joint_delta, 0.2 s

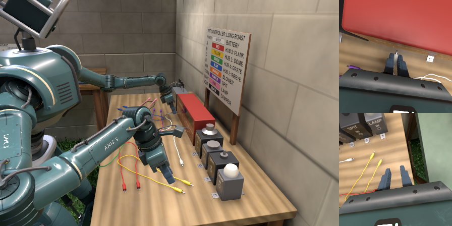R joints 43 70 -42 123 62 -83 45, 447 -317 143, 41 1 -91, 1 -100 0, 26. L joints 46 44 -39 77 50 -78 18, 594 367 49, 36 0 -93, 1 -100 0, 11. Torso joints 404. Base. Camera 350 -854 579, 16 90 -40, 99 -17 1

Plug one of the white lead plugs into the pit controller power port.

L493516508499512505485490 B500500500
